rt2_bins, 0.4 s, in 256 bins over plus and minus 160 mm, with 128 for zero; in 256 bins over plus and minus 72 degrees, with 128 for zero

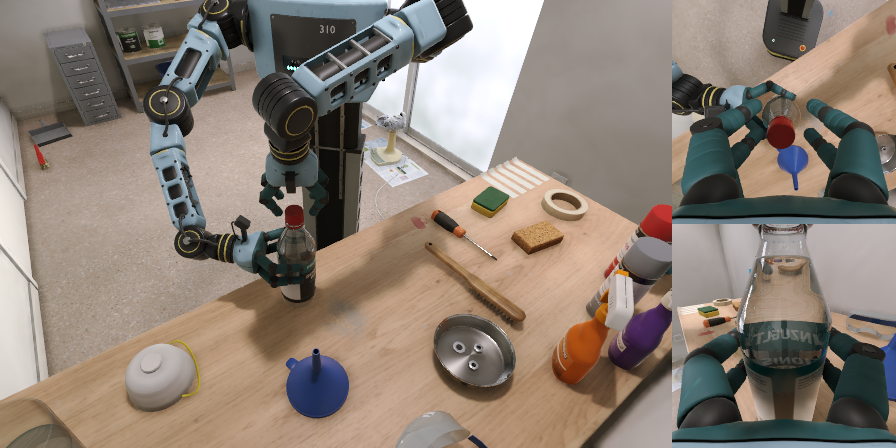R 524 64 122, -5 100 -4, 100 5 0, 62, tips 19 -39 131, 19 39 131, -19 40 131, -19 -39 131. L 507 58 255, -26 -7 -96, -23 97 0, 45, tips 19 31 131, 19 -31 131, -19 -31 131, -19 32 131. Camera 1024 231 701, -72 -14 -68, -20 98 1

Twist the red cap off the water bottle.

0 128 128 128 128 128 128 147 128 128 128 128 128 128 128 128 128 128 128 128 128 128 128 128 128 128 213 128 121 128 128 135 128 128 134 128 128 121 128
